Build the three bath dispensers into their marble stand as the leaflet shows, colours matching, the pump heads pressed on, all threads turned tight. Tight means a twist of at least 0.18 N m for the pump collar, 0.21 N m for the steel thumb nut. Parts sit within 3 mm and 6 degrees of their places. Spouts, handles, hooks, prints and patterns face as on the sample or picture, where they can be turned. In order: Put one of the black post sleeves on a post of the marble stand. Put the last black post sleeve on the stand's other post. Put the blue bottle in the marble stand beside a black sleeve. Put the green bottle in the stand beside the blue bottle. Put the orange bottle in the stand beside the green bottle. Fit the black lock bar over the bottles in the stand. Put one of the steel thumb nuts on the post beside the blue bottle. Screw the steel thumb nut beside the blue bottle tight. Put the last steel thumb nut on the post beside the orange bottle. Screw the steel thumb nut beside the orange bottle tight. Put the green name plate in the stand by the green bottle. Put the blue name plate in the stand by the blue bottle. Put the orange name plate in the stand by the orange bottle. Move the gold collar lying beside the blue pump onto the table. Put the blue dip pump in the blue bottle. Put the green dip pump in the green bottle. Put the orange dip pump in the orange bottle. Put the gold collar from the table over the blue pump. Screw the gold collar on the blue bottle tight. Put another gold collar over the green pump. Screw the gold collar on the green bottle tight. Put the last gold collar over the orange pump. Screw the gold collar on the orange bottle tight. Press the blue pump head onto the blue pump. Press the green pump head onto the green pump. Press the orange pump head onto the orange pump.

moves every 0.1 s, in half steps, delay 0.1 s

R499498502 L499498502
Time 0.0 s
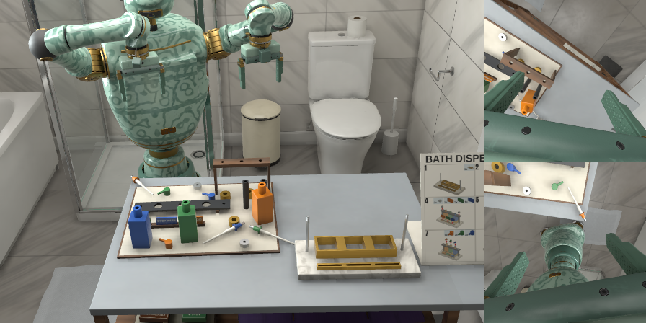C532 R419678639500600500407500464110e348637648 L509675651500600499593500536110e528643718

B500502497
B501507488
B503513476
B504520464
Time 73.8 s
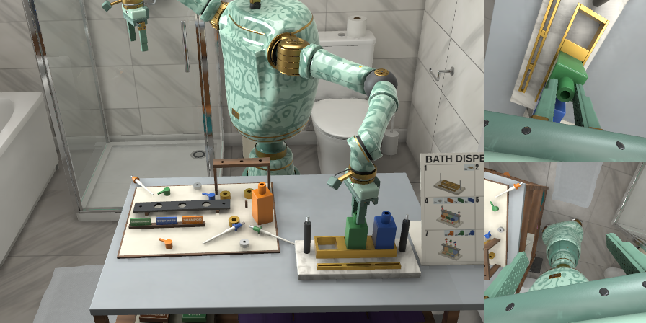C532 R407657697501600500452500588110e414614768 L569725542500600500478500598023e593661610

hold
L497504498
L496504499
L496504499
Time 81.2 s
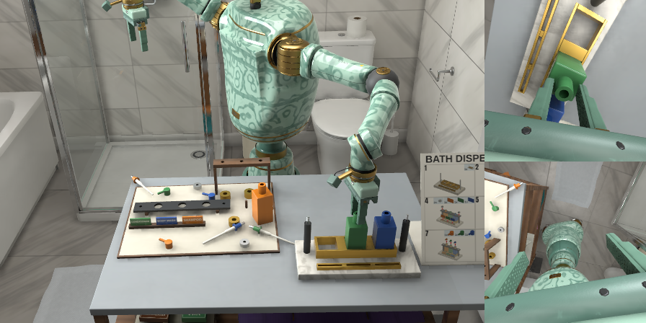C532 R407657696500600500452500588110e414614768 L569725543499600499480501598033e594660611

L493442507500500500507
L480446515
L465456524501502498500e504490505
L443472538e504496505
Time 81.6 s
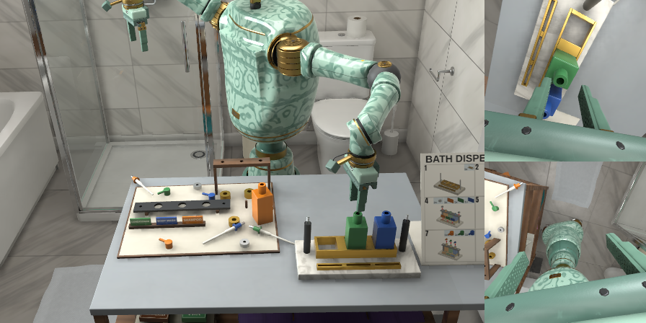C532 R407657696500600500452500588110e414614768 L567714545500600499480501598040e595656612

L425486550502504501500e505502506
L414496559502504501500e502506501
L409504563502504501500e496508495
L404508566503504500500e489508487
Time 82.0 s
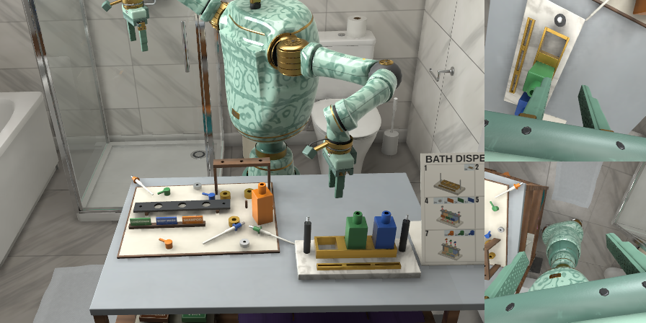C532 R407657696500600500452500588110e414614768 L553710554500600500483500598040e596656613

L401510567503506500500e482508480
L401510567e475512473
L404510566502504501500e472510468
L406510563502504501500e459506461
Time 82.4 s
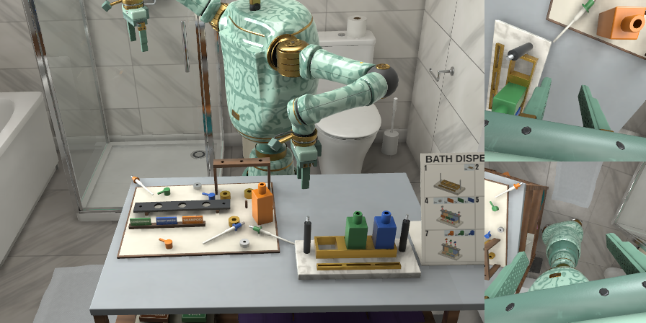C532 R407657696500600500452500588110e414614768 L532712569501600500486500599040e592658609

L408512564502506501500e456506459
L421518556
L432516545502504501500
L458520531
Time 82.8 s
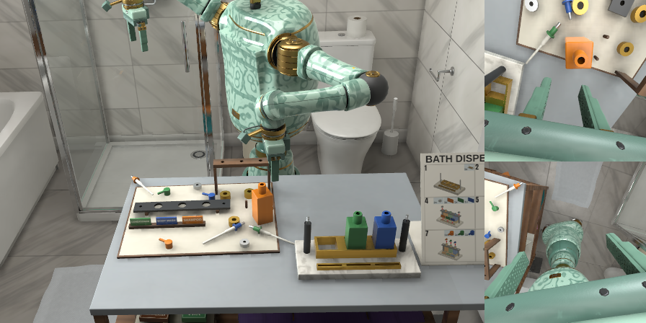C532 R407657696500600500452500588110e414614768 L514715582501600500489500599040e583659601

L477518518
L491512506
hold
hold
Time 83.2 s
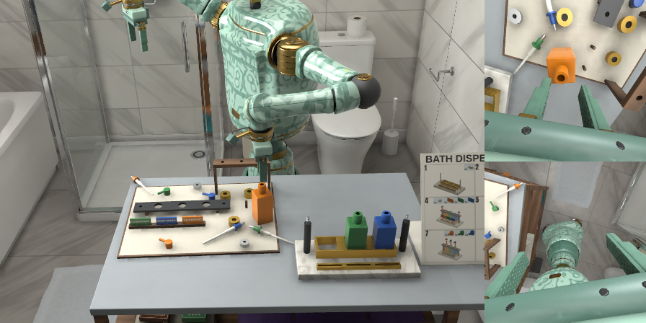C532 R407657696500600500452500588110e414614768 L507718586501600501490499600040e578659598

L502500501
hold
L500510497
L500522493499498502500
L501538491
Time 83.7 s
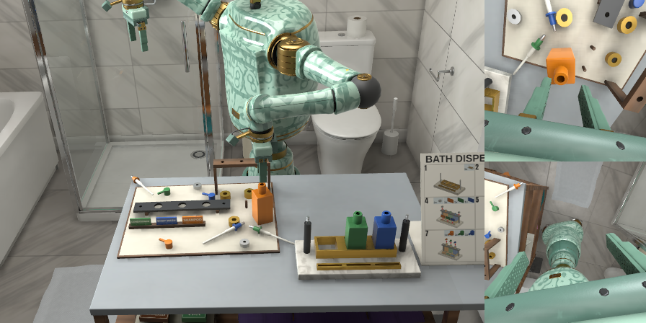C532 R407657696500600500452500588110e414614768 L507719586500600501490499600040e578659598

L502548494497498500500
L501542496
L501530498
L502516501
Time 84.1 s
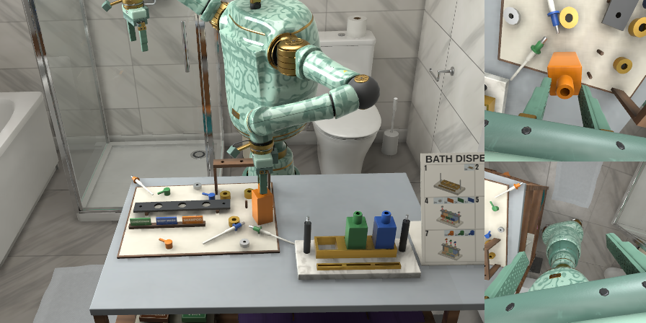C532 R407657696500600500452500588110e414614768 L507728584500600500489500599040e577659597

hold
hold
L500498500500500500476
hold
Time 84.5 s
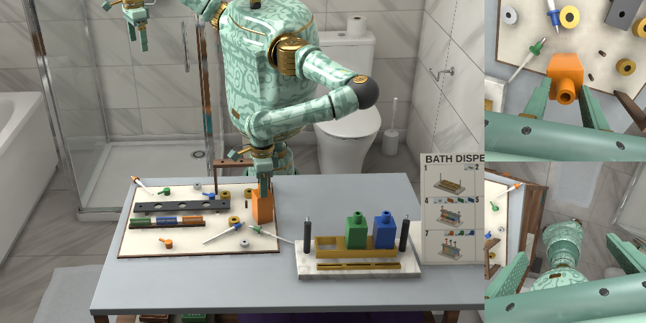C532 R407657696500600500452500588110e414614768 L508731584500600500489500599040e577659597

hold
hold
hold
L500488500500500500490
L500472500
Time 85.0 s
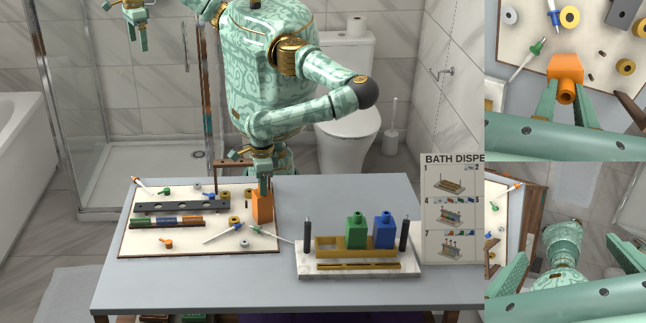C532 R407657696500600500452500588110e414614768 L508730584500600500489500599023e577659597

L499466502
L499470502
L502482501
hold
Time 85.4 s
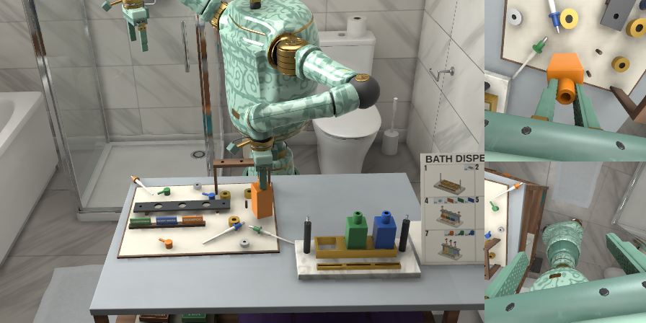C532 R407657696500600500452500588110e414614768 L507724584500600500489500599023e578659597

L502498501
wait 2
L504488498500498500500
L509474491500492500500
L522458479500482500500
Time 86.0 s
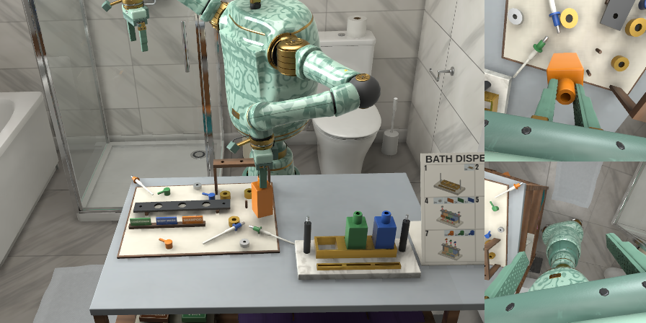C532 R407657696500600500452500588110e414614768 L508723584500600500489500599023e578659598

L537444465500470500500e527506517
L551434453500460500500
L559432444500454500500
L566428439500452500500
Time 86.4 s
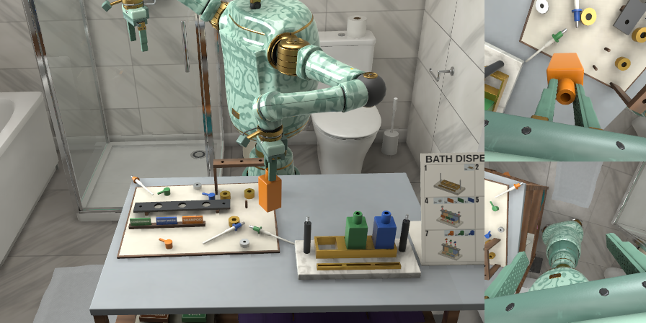C532 R407657696500600500452500588110e414614768 L515712577500600500469500595023e583659601

L564428438498452499500
L567428437498450499500
L567430437498450499500
L567430437498452499500
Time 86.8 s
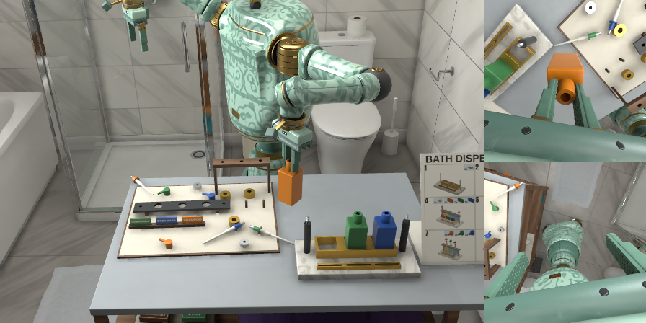C532 R407657696501600500452500588110e414614768 L528697564499600500437499578023e587657604

L565434436500452497500
L564450438500454497500
L559476441498460499500e492472497
L550516450498460499500e499484502
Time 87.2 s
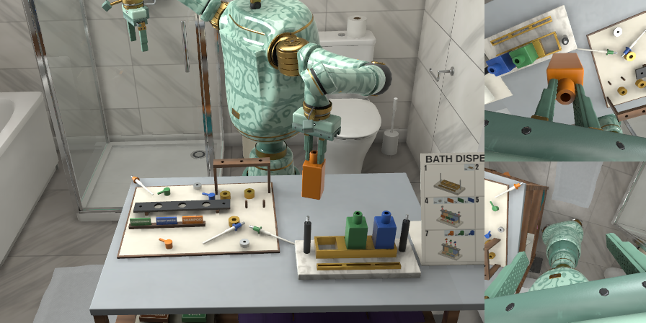C532 R407657696500600500452500588110e414614768 L542684551499600501414499552023e586652604

L537558465498460499500
L521588481498470499500
L510602493498486499500
L503594500500496500500
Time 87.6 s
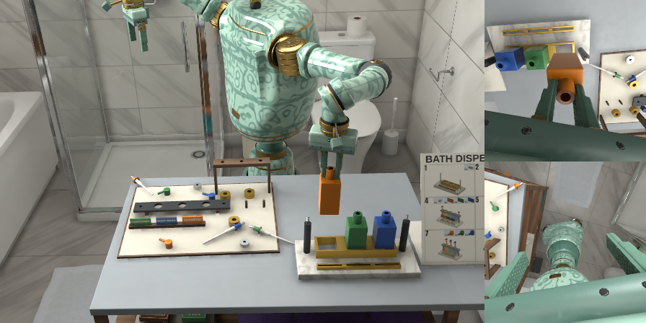C532 R407657696500600500452500588110e414614768 L550694543499600500404499527023e587652604

L500578500
L499554502
L500534503e502512501
L502516501e502512501
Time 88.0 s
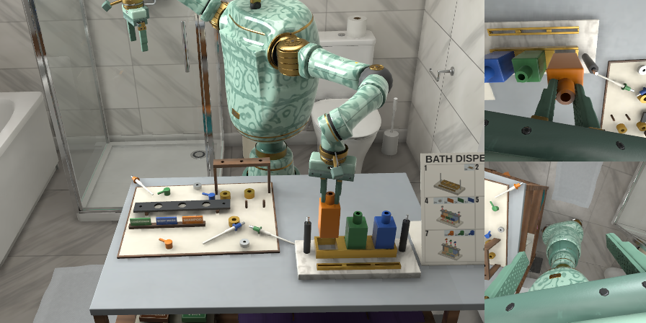C532 R407657696500600500452500588110e414614768 L550711542500600500403499526023e588655605

hold
hold
hold
hold
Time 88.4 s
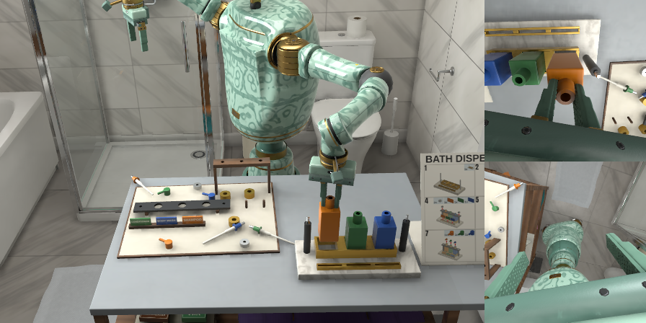C532 R407657696500600500452500588110e414614768 L550714542499600500403499526023e588657605

L499502502
L499508502
L500510503
L502510501
L502510501
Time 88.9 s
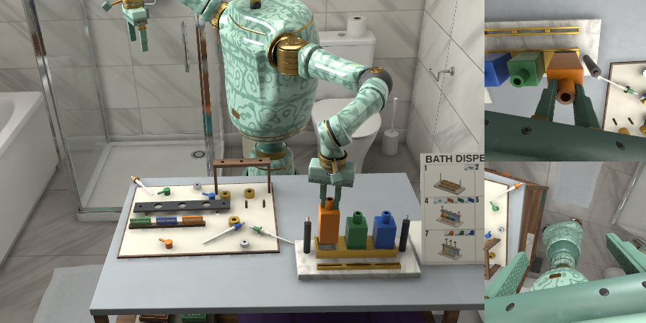C532 R407657696500600500452500588110e414614768 L550715543500600500403500526023e588657605

L499510502
L499510502
L502510501500498500500
L502510501
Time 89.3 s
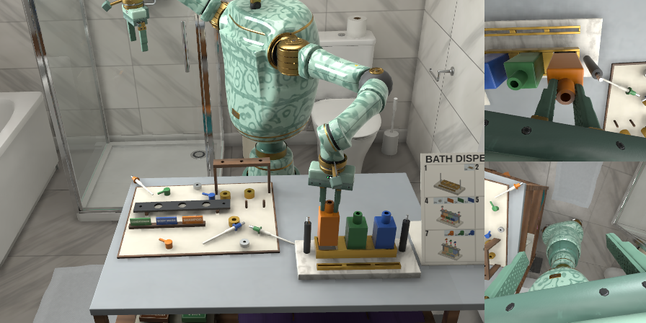C532 R407657696500600500452500588110e414614768 L550718543500600500403499526023e588658605

L502508501
L499508502
L499510502
L500510500
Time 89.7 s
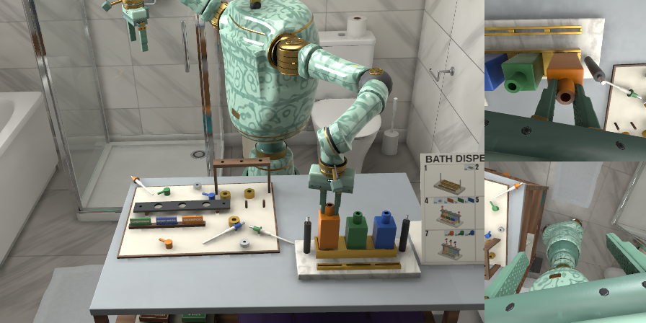C532 R407657696500600500452500588110e414614768 L550720543500600500403499525023e588658605

L502510501
L502510501
L500510500
L499508502
